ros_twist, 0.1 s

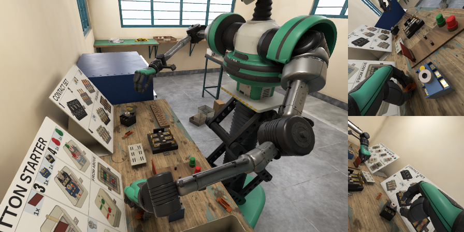R 471 -237 150, 44 32 -84, 68 49 54, 15, tips 15 32 124, 24 62 126, 6 61 125, -10 40 66, -21 40 59. L 573 313 16, 16 1 -99, -10 100 0, 13, tips 15 -33 125, 24 -61 125, 6 -60 126, -10 -40 65, -21 -39 59. Base. Camera 607 627 504, -30 -81 -50, -94 33 2

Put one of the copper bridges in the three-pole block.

right_twist: {linear: {x: 0.000, y: 0.000, z: 0.000}, angular: {x: 0.00, y: 0.00, z: 0.00}}
right_gripper: {position: 0.015}
right_thumb: {thumb_x: 0.000, thumb_y: 0.000, thumb_z: 0.000}
right_index: {index_x: 0.000, index_y: 0.000, index_z: 0.000}
right_middle: {middle_x: 0.000, middle_y: 0.000, middle_z: 0.000}
right_ring: {ring_x: 0.000, ring_y: 0.000, ring_z: 0.000}
right_little: {little_x: 0.000, little_y: 0.000, little_z: 0.000}
left_twist: {linear: {x: -0.001, y: -0.011, z: 0.071}, angular: {x: 0.00, y: -0.06, z: 0.00}}
left_gripper: {position: 0.000}
left_thumb: {thumb_x: 0.001, thumb_y: -0.015, thumb_z: -0.008}
left_index: {index_x: 0.000, index_y: 0.009, index_z: -0.001}
left_middle: {middle_x: 0.000, middle_y: 0.009, middle_z: -0.002}
left_ring: {ring_x: 0.000, ring_y: 0.000, ring_z: 0.000}
left_little: {little_x: 0.000, little_y: 0.000, little_z: 0.000}
cmd_vel: {linear: {x: 0.000, y: 0.000}, angular: {z: 0.00}}
